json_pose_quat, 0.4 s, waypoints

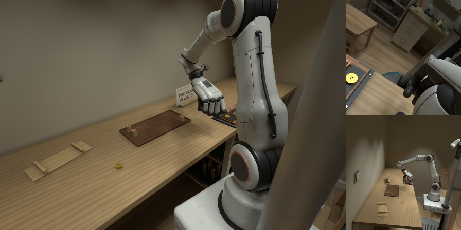R 430 -193 870, 0 -1 -100, -99 -10 0, 21, tips 24 37 155, 24 96 156, 9 62 105, -14 57 94, -31 56 84. Base. Camera -101 355 1264, 75 -48 -46, -54 -84 -2
{"arm": {"position": [0.430, -0.193, 0.870], "rotation": [0.004, 0.743, -0.670, 0.004], "gripper": 0.021, "thumb": [0.024, 0.037, 0.155], "index": [0.024, 0.096, 0.156], "middle": [0.009, 0.062, 0.105], "ring": [-0.014, 0.057, 0.094], "little": [-0.031, 0.056, 0.084]}, "base": [0.000, 0.000, 0.000]}

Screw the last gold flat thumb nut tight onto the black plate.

{"arm": {"position": [0.427, -0.046, 0.870], "rotation": [-0.001, 0.849, -0.528, -0.002], "thumb": [0.024, 0.037, 0.154], "middle": [0.009, 0.062, 0.104], "little": [-0.030, 0.056, 0.084]}}
